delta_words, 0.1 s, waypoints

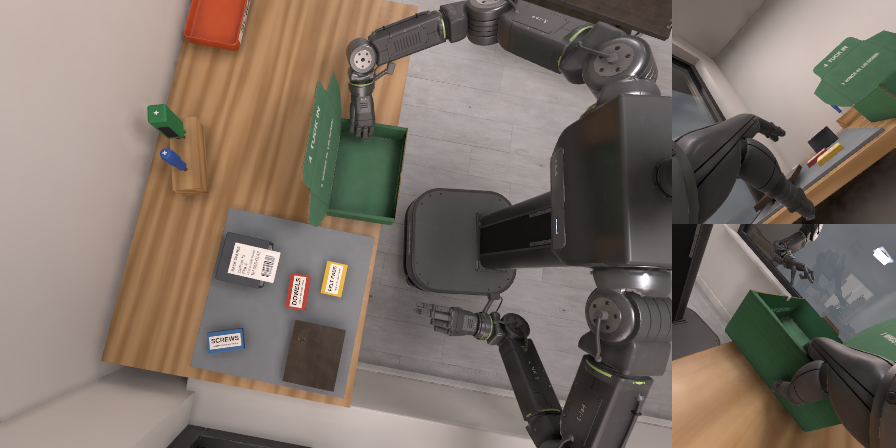R 100 1019 395, 1 99 -14, 10 -14 -98, 3, tips 15 37 104, 18 53 105, 4 51 104, -10 48 101, -23 48 91. L 241 965 -84, -81 56 17, 55 83 -11, 81, tips 12 10 103, 20 -87 105, 5 -89 105, -8 -34 56, -18 -33 50. Base. Camera 1865, 2 99 13, 100 -2 0

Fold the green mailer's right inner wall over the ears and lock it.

R right 1 up 1 tipaway 0 close 3t502531481i498475488m499492496r500496498l500500500 L right 2 away 1 cw 1t500500500i500498500m500501500r500500500l500501501 B521499500
